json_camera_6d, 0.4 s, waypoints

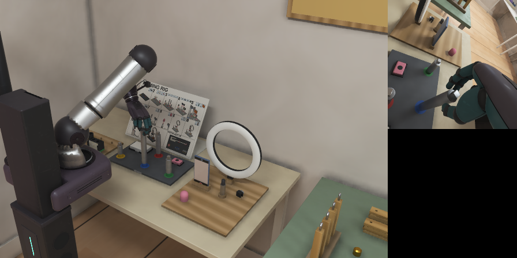R -221 7 1763, -2 88 47, 63 38 -68, 27, tips 15 26 124, 24 68 125, 6 68 125, -10 40 62, -22 40 56. Base. Camera 1781, 2 -88 -47
{"arm": {"position": [-0.221, 0.007, 1.763], "rotation": [0.776, -0.280, 0.565, 0.630, 0.379, -0.678], "gripper": 0.027, "thumb": [0.015, 0.026, 0.124], "index": [0.024, 0.068, 0.125], "middle": [0.006, 0.068, 0.125], "ring": [-0.010, 0.040, 0.062], "little": [-0.022, 0.040, 0.056]}, "base": [0.000, 0.000, 0.000]}

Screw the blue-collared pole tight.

{"arm": {"position": [-0.222, 0.005, 1.764], "rotation": [-0.199, -0.467, 0.862, 0.980, -0.077, 0.184], "gripper": 0.027, "thumb": [0.015, 0.026, 0.124], "index": [0.024, 0.068, 0.125], "middle": [0.006, 0.068, 0.126], "ring": [-0.010, 0.040, 0.066], "little": [-0.021, 0.039, 0.059]}, "base": [0.000, 0.000, 0.000]}
